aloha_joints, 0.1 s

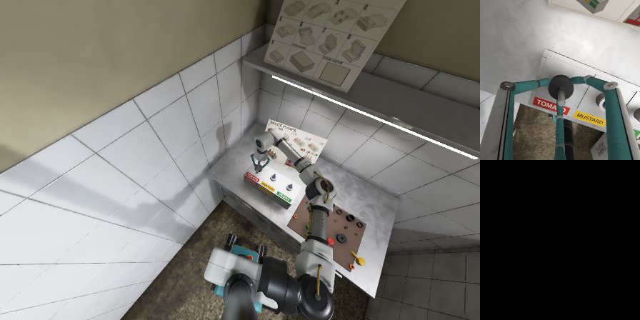R joints 82 10 -81 63 -101 93 -11, 597 69 146, 0 1 -100, -45 -89 0, 47, tips 0 -29 199, 28 16 199, -25 14 199. Torso joints 434. Base. Camera 51 19 1096, 51 17 -85, 31 -95 0
[1.435, 0.167, -1.405, 1.101, -1.759, 1.627, -0.187, 0.27, 0.000, -0.029, 0.199, 0.028, 0.016, 0.199, -0.025, 0.014, 0.199, 0.434, 0.000, 0.000, 0.000]

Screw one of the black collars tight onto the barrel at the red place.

[1.423, 0.173, -1.384, 1.109, -1.778, 1.636, 0.370, 0.19, 0.000, -0.016, 0.196, 0.014, 0.009, 0.195, -0.012, 0.007, 0.195, 0.434, 0.000, 0.000, 0.000]
